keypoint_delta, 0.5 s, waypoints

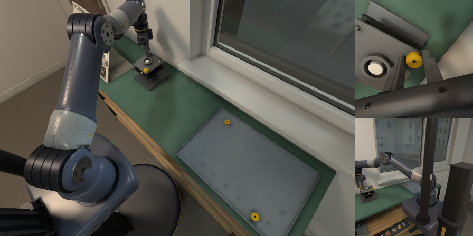R -200 566 763, 0 100 0, -4 0 100, 30. Base. Camera 691, -6 86 51, 100 7 0

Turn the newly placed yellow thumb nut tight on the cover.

R500500501525501507476501492 B500500500
